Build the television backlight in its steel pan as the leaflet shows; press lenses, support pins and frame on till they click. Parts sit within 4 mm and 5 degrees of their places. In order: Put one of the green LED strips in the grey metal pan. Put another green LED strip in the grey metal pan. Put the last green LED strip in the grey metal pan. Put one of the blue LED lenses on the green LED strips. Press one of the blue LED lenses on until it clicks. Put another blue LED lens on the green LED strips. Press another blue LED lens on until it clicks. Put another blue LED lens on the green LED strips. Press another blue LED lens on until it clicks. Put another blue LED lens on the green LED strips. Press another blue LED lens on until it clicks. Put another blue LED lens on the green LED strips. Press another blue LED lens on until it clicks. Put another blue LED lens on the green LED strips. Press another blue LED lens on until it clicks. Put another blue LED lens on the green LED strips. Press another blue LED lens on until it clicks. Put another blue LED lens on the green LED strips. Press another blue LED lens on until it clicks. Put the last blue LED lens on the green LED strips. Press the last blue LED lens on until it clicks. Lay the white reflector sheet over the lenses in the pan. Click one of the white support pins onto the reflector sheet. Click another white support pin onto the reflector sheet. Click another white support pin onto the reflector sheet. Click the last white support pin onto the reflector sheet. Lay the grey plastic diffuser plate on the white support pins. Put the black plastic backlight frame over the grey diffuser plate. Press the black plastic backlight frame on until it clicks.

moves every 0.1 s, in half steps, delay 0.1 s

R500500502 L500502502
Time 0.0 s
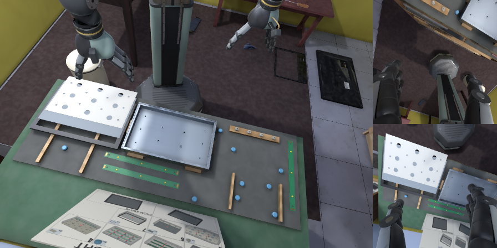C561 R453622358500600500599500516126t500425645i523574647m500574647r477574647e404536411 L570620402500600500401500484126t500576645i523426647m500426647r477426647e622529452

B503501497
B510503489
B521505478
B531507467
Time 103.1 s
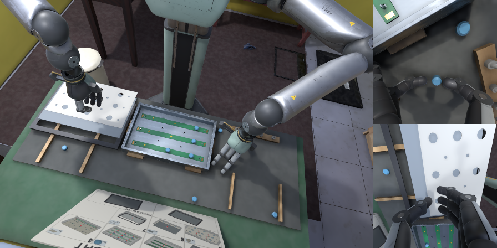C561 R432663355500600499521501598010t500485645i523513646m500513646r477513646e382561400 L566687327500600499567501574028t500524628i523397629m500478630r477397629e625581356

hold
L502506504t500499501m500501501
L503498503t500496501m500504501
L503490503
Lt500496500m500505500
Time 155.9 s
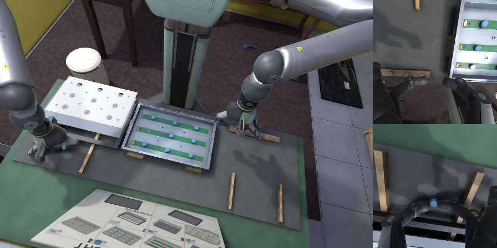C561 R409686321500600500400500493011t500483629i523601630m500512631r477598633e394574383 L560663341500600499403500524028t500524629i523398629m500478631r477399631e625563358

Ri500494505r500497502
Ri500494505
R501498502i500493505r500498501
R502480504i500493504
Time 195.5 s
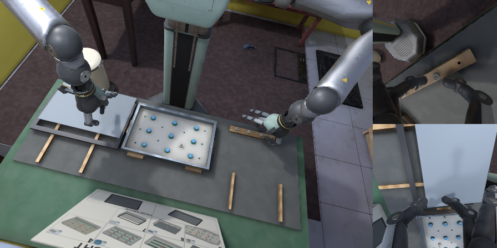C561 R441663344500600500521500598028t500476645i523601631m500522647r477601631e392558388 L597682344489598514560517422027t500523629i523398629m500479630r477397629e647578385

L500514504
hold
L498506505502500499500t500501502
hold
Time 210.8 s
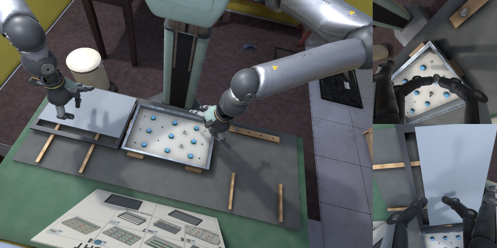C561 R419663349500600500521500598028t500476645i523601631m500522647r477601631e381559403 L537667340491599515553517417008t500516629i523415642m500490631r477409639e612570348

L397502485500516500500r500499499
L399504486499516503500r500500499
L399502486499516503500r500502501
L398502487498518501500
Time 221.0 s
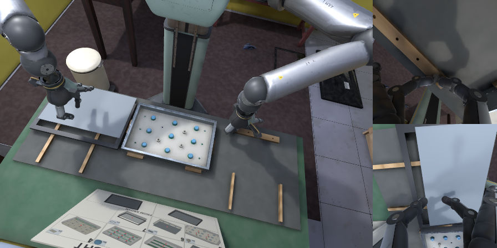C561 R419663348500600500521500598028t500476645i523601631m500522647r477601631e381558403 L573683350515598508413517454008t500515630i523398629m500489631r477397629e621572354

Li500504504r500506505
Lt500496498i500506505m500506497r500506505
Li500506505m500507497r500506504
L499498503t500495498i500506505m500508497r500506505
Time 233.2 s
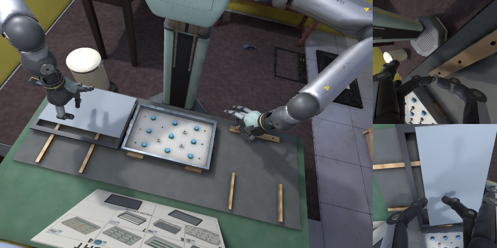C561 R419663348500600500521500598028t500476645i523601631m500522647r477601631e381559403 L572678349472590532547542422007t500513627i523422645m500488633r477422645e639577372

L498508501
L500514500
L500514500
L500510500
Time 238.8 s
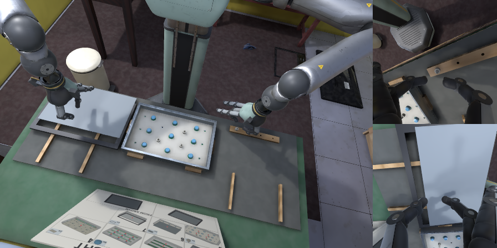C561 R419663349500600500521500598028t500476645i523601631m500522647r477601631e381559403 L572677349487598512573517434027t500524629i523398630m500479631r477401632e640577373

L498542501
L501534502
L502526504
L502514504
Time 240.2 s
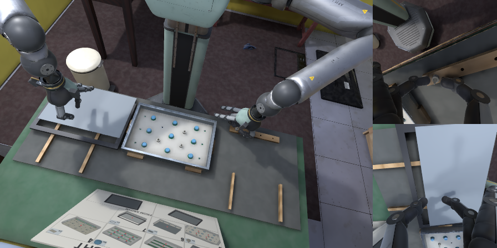C561 R419663348500600500521500598028t500476645i523601631m500522647r477601631e381559403 L572683349487598512573517434017t500519629i523398630m500485631r477401632e639578371

Lt500496500m500505500
Lt500496500m500505500
Lt500496500m500501500
Lt500499498m500504497
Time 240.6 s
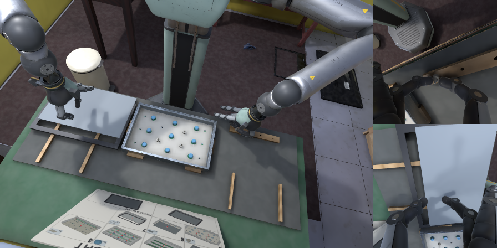C561 R419663348500600500521500598028t500476645i523601631m500522647r477601631e381559403 L572683349487598512573517434008t500516630i523398630m500489631r477401632e639578371

Lt500498497i500504503m500506496r500500499
Li500506505r500501501
Lt500496498i500506505m500507497r500502501
Li500506505m500508496r500502501
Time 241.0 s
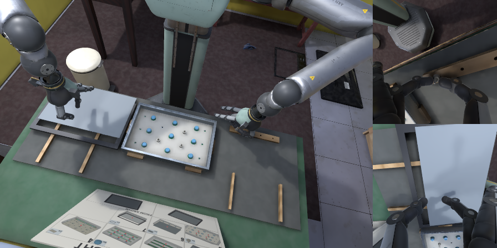C561 R419663348500600500521500598028t500476645i523601631m500522647r477601631e381559403 L572683349487598512573517434008t500516629i523401632m500490630r477403634e639578371

L501498502t500495498i500506505r500503502
L501484502t500494497i500507505m500509495r500507505
L498464501
L492440501t500493496i500502501m500511494r500507504
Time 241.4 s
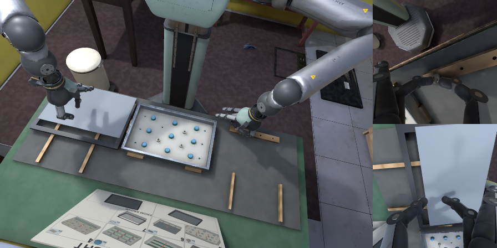C561 R419663348500600500521500598028t500476645i523601631m500522647r477601631e381559403 L572681349487598512573517434008t500516629i523408638m500490631r477406636e639577372

L486428502500498500500t500494497i500503502m500510495r500507504
L470446501500484500500i500505503m500509496r500507504
L452476500500466500500m500509495r500507504
L436494498500458500500m500510494r500506503e468488458
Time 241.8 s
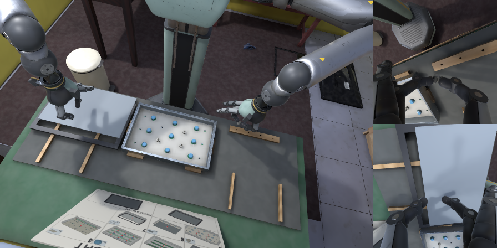C561 R419663349500600500521500598028t500476645i523601631m500522647r477601631e381559403 L568668349486599510576517438008t500516629i523412641m500490631r477415642e640574373

L425500499500454500500t500493496i500502501m500511493e456488447
L423502500500454500500i500502501r500503501e453490444
L421502500501452502500i500502501r500502501
L419502499499452503500i500502501
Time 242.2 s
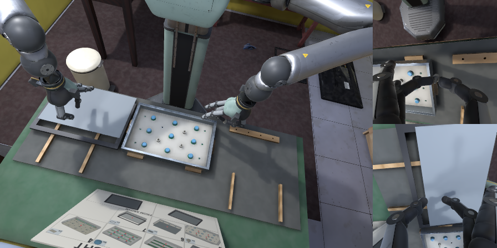C561 R419663348500600500521500598028t500476645i523601631m500522647r477601631e381559403 L553667349484599506593517467008t500516629i523416643m500490631r477421645e631572362

L421502500498452501500
L421502500500452500500
L422502498500452500500e422492448
L422502498499454503500i500502501
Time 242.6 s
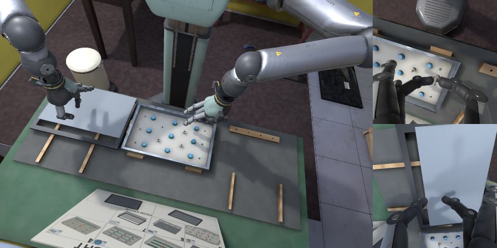C561 R419663348500600500521500598028t500476645i523601631m500522647r477601631e381558402 L535667348483599500599517502008t500516629i523418644m500490631r477422645e617572350

L420500499499454503500
L421502500500452500500
L421502500500452500500
L422502498498452501500e403500474
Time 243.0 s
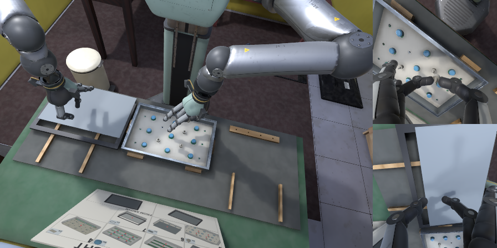C561 R419663348500600500521500598028t500476645i523601631m500522647r477601631e381558403 L518667348484599494592517536008t500516629i523419644m500490631r477422645e597572340

L425502499498454501500e403496480
L436502500500456500500
L450508501500460500500
L467522500498476501500
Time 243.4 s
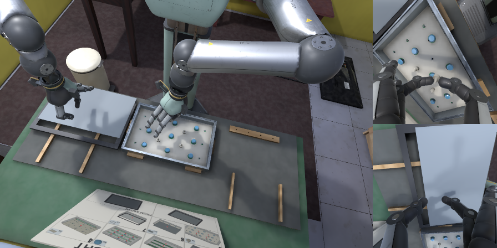C561 R419663348500600500521500598028t500476645i523601631m500522647r477601631e381558403 L502668347488599489574517566008t500516629i523419644m500490631r477422645e576572336

L480532500
L492526501t500494497i500501500m500510494
Lt500496498m500507496
Lt500497499i500500499m500506497r500498499
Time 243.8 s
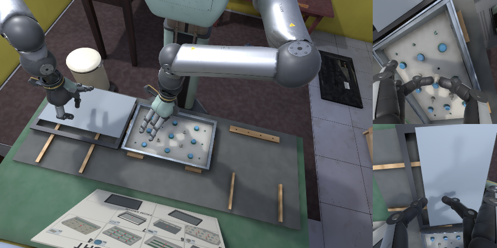C561 R419663348500600500521500598028t500476645i523601631m500522647r477601631e381559403 L496673347489599487566517573008t500516629i523420644m500490631r477422645e569576335

Li500498499r500496498
Li500497498r500495498
Li500497498r500496498
hold
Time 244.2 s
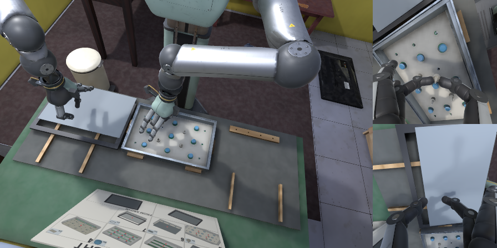C561 R419663349500600500521500598028t500476645i523601631m500522647r477601631e381559403 L496673347489598487566517573008t500516630i523419644m500491631r477419644e569577335

L504500500
hold
Li500498500r500499499
L501502502
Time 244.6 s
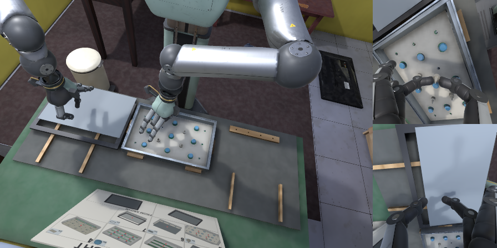C561 R419663348500600500521500598028t500476645i523601631m500522647r477601631e381559403 L496673347489598487566517573008t500516630i523417642m500491631r477417643e569576335

hold
L501508502
L503518503
L503524503
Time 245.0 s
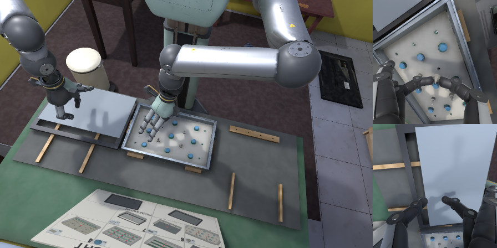C561 R419663348500600500521500598028t500476645i523601631m500522647r477601631e381559403 L496673347489598487566517573008t500516630i523415642m500491631r477416642e569577335

L503526503
L501520502
hold
hold
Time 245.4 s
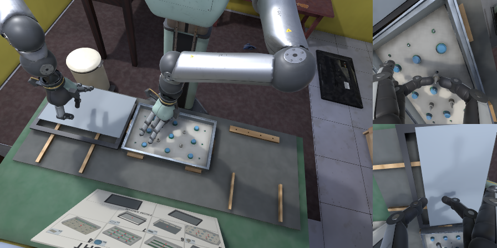C561 R419663348500600500521500598028t500476645i523601631m500522647r477601631e381559403 L496678347489598487566517573008t500516630i523415642m500491631r477416642e569580335

hold
L503508501
L503514501
L501514502
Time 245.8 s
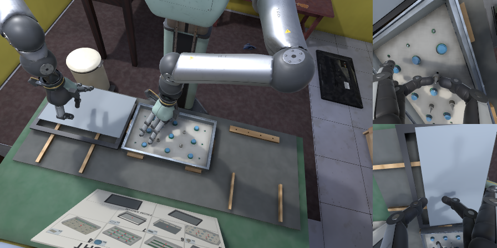C561 R419663349500600500521500598028t500476645i523601631m500522647r477601631e381559403 L496679347489598487566517573008t500516630i523415642m500491631r477416642e569581336

L501512502
L503512501
L503512501t500496498i500501500m500506496r500501501e502502499
Lt500495498i500502501m500508496r500503502e497496499
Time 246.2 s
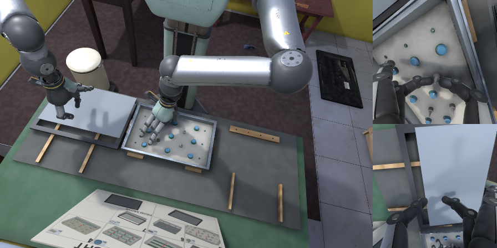C561 R419663349500600500521500598028t500476645i523601631m500522647r477601631e381559403 L496681347488598487566518573008t500516629i523415642m500490631r477416642e569582336

Lt500495498i500503501m500509495r500504502
Li500504502m500510495r500504502
Lt500494497i500504502m500511494r500503502
L501508502i500503502r500503501
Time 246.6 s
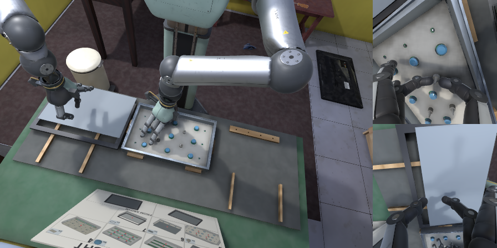C561 R419663348500600500521500598028t500476645i523601631m500522647r477601631e381559403 L496681347488598487566517573008t500516629i523419644m500490631r477420644e568582336

L501510502
L502512504i500502501
L502512504i500501500
hold
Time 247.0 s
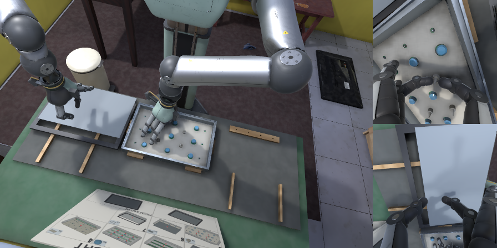C561 R419663349500600500521500598028t500476645i523601631m500522647r477601631e381559403 L496682347488598487566518573008t500516628i523422645m500490630r477423645e568582335

hold
L502514504
L502520504
L503520503
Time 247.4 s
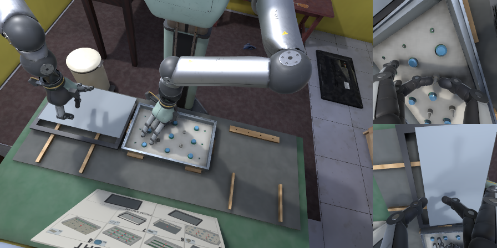C561 R419663349500600500521500598028t500476645i523601631m500522647r477601631e381559403 L496682347488598487566518573008t500516628i523422645m500490630r477422645e568582336

L503520503
hold
hold
L501512502
L501506502
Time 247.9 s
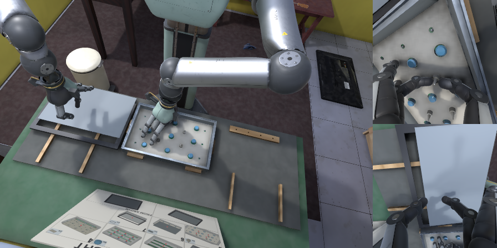C561 R419663349500600500521500598028t500476645i523601631m500522647r477601631e381559403 L496683347488598487566518573009t500516627i523422645m500489629r477422645e568583336

L501502502
L502498504
L502494504
L502490504
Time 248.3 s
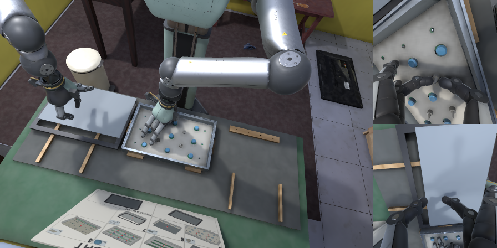C561 R419663348500600500521500598028t500476645i523601631m500522647r477601631e381559403 L496682347489598487566517573008t500516629i523422645m500490631r477422645e568583336

hold
Lt500492496m500512493
L502502499t500492496m500509495
L503508501
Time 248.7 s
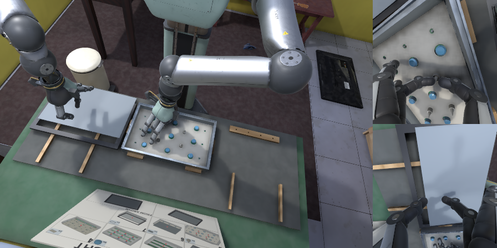C561 R419663349500600500521500598028t500476645i523601631m500522647r477601631e381559403 L496681347488598487566518573001t500514628i523422645m500494629r477422645e568582335

L503512501t500495498i500501500
L503516501t500494498m500509496
L503518501
L503520503t500495499
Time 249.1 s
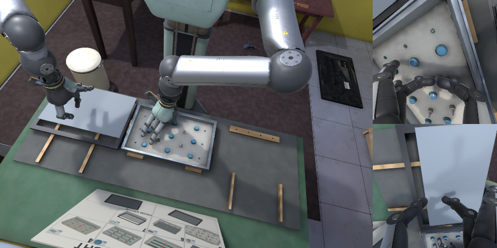C561 R419663349500600500521500598028t500476645i523601631m500522647r477601631e381559403 L496681347488598487566518573001t500513627i523423645m500493629r477422645e568582336

L503520503
hold
hold
L503510501t500498500m500505498
L501502502t500500501m500501500
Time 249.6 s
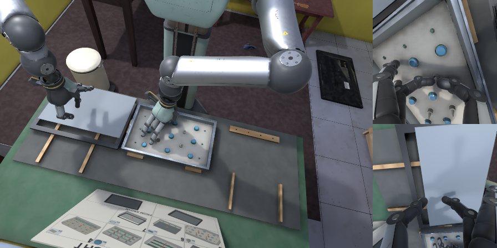C561 R419663349500600500521500598028t500476645i523601631m500522647r477601631e381559403 L496682347488598487566518573002t500512626i523423645m500493629r477422645e568583336

L501500502t500501500m500499500
L501498502
L502496504t500501499m500498500
L503490503t500502500i500498499m500498500r500498499
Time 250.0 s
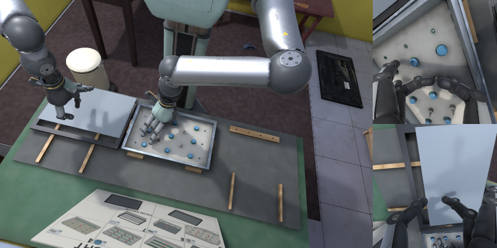C561 R419663348500600500521500598028t500476645i523601631m500522647r477601631e381559403 L496681347488598487566517573003t500513627i523423645m500492629r477422645e568582336

L503480501t500506501i500488494m500492501r500488494
L503470501t500510502i500486493m500489501r500486492e502472499
L501464502t500510503i500483490m500489501r500483490
L501458502t500506501i500487491r500486490
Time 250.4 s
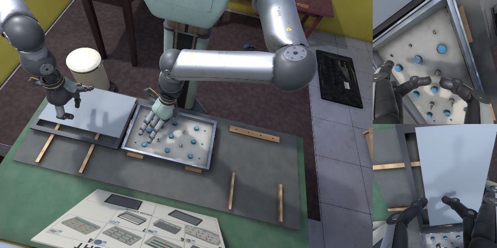C561 R419663348500600500521500598028t500476645i523601631m500522647r477601631e381559403 L496676347488598487566518573017t500519628i523412640m500484630r477411639e568579335

L503460501t500502501i500489492r500489492
L503466501i500493494
L501480502
Li500499499r500499499
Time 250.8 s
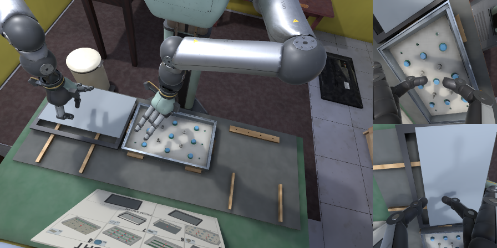C561 R419663349500600500521500598028t500476645i523601631m500522647r477601631e381559403 L496667347488598487566518573026t500523629i523399631m500479631r477398630e569573336

Li500496496
Li500496496
L503502501i500497497m500499500
Lt500506506i500501501m500494506r500503503
Lt500522516i500509507m500478515r500512510
Lt500536517i500514509m500460516r500522514
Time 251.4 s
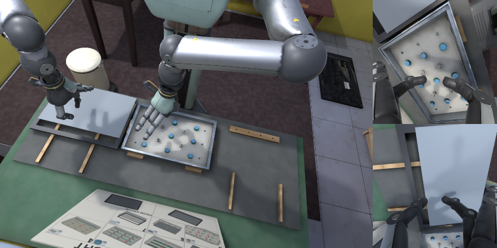C561 R419663348500600500521500598028t500476645i523601631m500522647r477601631e381559403 L496667347489598487566517573033t500526632i523402633m500475634r477399630e569573336

Lt500545510i500519511m500456509r500524514
Li500516508r500518508
Lt500521498i500512505m500484498r500509504
hold
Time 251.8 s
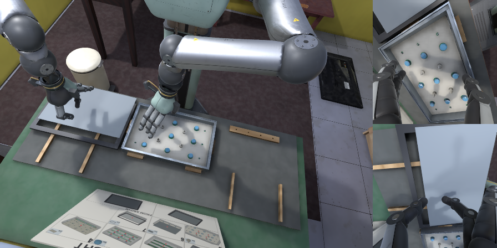C561 R419663348500600500521500598028t500476645i523601631m500522647r477601631e381559403 L496667347489598487566517573126t500572646i523423645m500428647r477425646e569573336

Li500503501
hold
Rt500493503i500499501m500508502r500499501
Rt500476505i500490507m500524504r500490507
Rt500463503i500483511m500539502r500483511
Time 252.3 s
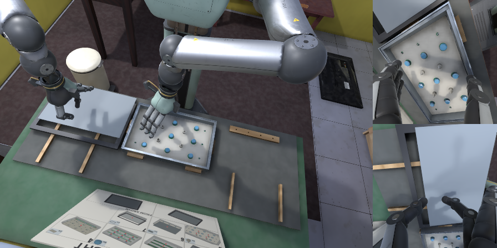C561 R419663348500600500521500598030t500475645i523600631m500523647r477600631e381559403 L496667347489598487566517573126t500576645i523426646m500426647r477426647e569573336

Rt500458499i500478513m500539499r500478513
Rt500469496i500482509m500527496r500482509
Rt500481496m500517496
Rt500489496
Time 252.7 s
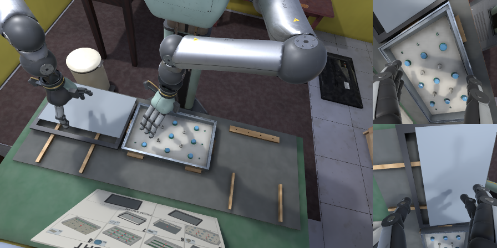C561 R419663348500600500521500598117t500432648i523577645m500567648r477577645e381559403 L496667347489598487566517573126t500576645i523426646m500426647r477426647e569573336

hold
R502500504500502500500 L501498502
R495502513499518498500 L493486503500506500500
R489502525500536496500 L485476505499516498500
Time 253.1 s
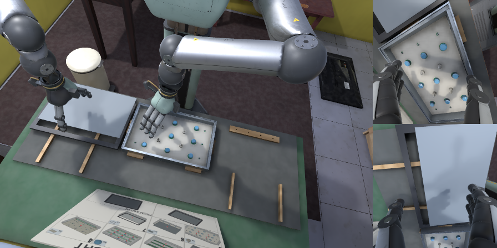C561 R419663349500600500521500598126t500426645i523574646m500573647r477574646e381559403 L496667347489598487566517573126t500576645i523426646m500426647r477426647e569573336

R483502534500550496500t500499500 L484480503500534496500
R481502540500558496500 L486492502499552494500e490480502
R481502539502562495500 L484500503499562492500e479482503
R481500540502564495500 L480502505500564491500e469488503
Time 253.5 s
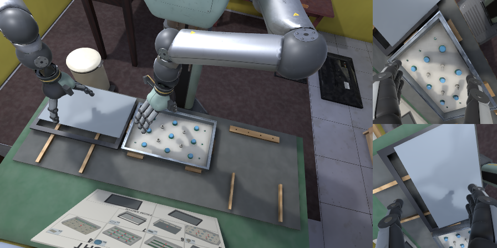C561 R415663355503600499554499584126t500424645i523574646m500573647r477574646e375563412 L492663348489599489583515554126t500576645i523426646m500426647r477426647e567569336

R481500540502564495500 L477500502500562491500e467486504
R479502540502562495500 L475502503499562492500
R480502542502564495500 L476502504499564492500
R481502541501564493500 L476500504499562492500
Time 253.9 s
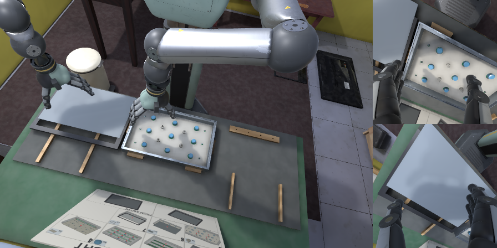C561 R411663364507600498587495549126t500424645i523574646m500573647r477574646e370567424 L487663348491599494599509509126t500576645i523426646m500426647r477426647e560566337

R484504538501562493500 L476500504499562492500
R486504533500562496500e492514550 L476502504499562492500e455482512
R489506525501558497500 L477502504499562492500e454478514
R493508519502548495500 L476500504499562492500
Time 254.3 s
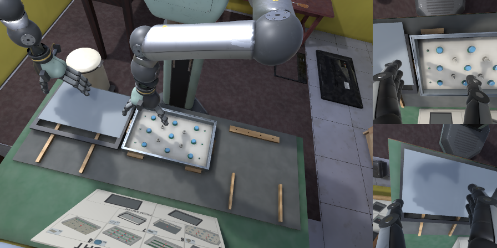C561 R406664372510599494599490503126t500424645i523574646m500573647r477574646e367571438 L481663349496600496592503462126t500576645i523426646m500426647r477426647e551563339

R493516519501530497500 L476502504499564492500
R492526521 L475502503499564492500
R494532516 L476500504499562492500
R498532510 L476500504499562492500
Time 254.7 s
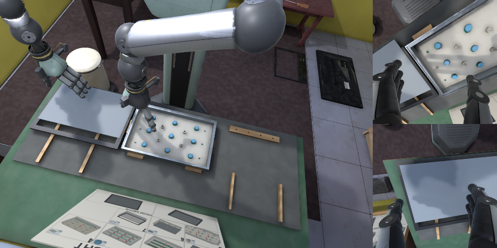C561 R404667376510599492597488479126t500424645i523574646m500573647r477574646e366575444 L475663350500600496564497423126t500576645i523426646m500426647r477426647e541560342

R502520504 L476502504498562495500e458478523
L476502504495562498500
R503500501 L476500506492562501500
L478500505493562503500
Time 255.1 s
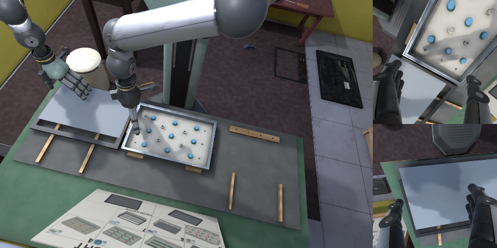C561 R404672376510599492597488479126t500424645i523574646m500573647r477574646e366576444 L469663350502600493516492402126t500576645i523426646m500426647r477426647e531555348

L478502505494562505500
L477500504492562506500
L477500504492562506500
L478502505494562505500e495482509
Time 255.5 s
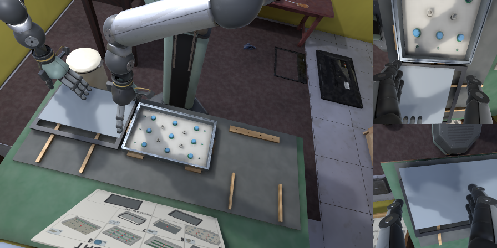C561 R404671376510599492597488479126t500424645i523574646m500573647r477574646e366576444 L463663351494599488469487406126t500576645i523426646m500426647r477426647e530552349

L476502506494562505500e497482508
L478500505494562505500e499486507
L477500504492564506500e502490504
L477502504492562506500e502490504
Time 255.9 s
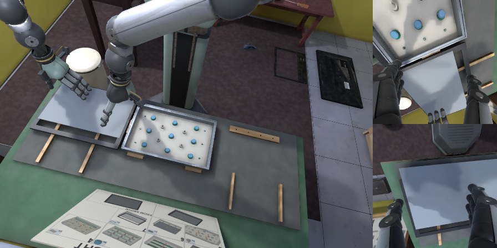C561 R404672377510599492597488479126t500424645i523574646m500573647r477574646e366576444 L457663352484598488430481432126t500576645i523426646m500426647r477426647e529549351

L477502504494562507500e506502495
L477500504494562505500e510512489
L479502503492562506500e506506495
L479502503492562506500e500502500
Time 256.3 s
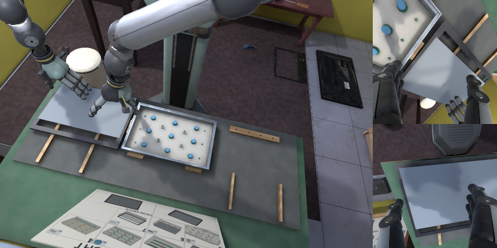C561 R404671376510599492597488479126t500424645i523574646m500573647r477574646e366576444 L452663352476597492409475467126t500576645i523426646m500426647r477426647e530549350

L481500502494562505500e507510492
L486504504494558505500e507516490
L488514503495540504500e498516495
L487520501497520503500e491524495
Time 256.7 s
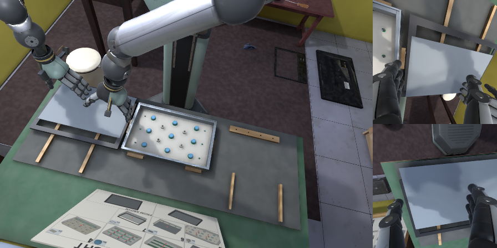C561 R404671377510599492597488479126t500424645i523574646m500573647r477574646e366576444 L448664353471596500405471513126t500576645i523426646m500426647r477426647e531551349

L493516503498508501500e494520496
L499506503500502500500
hold
hold
